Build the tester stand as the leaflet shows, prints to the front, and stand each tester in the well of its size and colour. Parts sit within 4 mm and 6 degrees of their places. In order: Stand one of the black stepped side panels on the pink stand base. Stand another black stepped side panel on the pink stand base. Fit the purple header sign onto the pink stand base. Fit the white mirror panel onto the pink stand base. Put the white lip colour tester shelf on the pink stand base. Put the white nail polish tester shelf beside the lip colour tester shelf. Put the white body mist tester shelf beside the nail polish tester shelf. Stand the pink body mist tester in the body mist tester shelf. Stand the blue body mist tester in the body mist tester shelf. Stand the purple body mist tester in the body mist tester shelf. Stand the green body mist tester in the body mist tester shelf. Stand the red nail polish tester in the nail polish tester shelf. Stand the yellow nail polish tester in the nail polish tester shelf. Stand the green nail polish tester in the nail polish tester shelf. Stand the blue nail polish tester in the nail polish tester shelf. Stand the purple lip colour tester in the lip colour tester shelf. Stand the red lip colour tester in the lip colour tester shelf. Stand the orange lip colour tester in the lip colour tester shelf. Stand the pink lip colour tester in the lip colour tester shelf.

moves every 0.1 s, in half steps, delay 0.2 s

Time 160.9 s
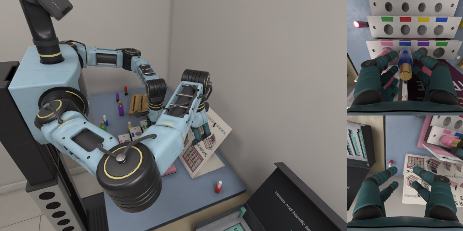C537 R526615371513599509444500583030t519477631i519523631m481523631r481477631e486571298 L489645407501600501461499592033t519525631i519476631m481476631r481524631e452591474

L496452501
L497428503
L489416507e502456506
L468420521
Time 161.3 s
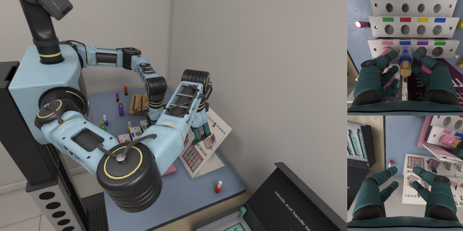C537 R526615371513599509444500583030t519477631i519523631m481523631r481477631e486571298 L489642407501600501461500592030t519523631i519477631m481477631r481523631e453590475

L442434538
L419452567
L404470592501500502500t500503500i500497500m500497500r500503500
L406488612
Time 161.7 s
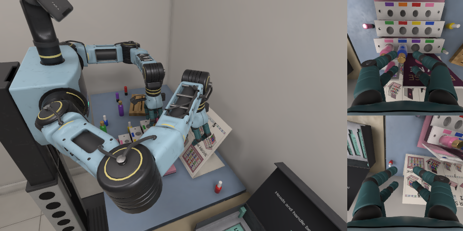C537 R526615370513599509444500583030t519477631i519523631m481523631r481477631e486572298 L485629410501600501461500592029t519523631i519477631m481477631r481523631e452583478

L415504624
L430520633501500504500
L444530639
L455540642e371518590
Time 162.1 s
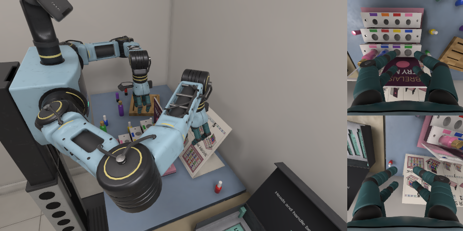C537 R525615371513599509444500583030t519477631i519523631m481523631r481477631e486572298 L469626429502600500462501592035t519526631i519474631m481474631r481526631e436585501

L461546643e363512578
L463552642
L460554639
L454556637
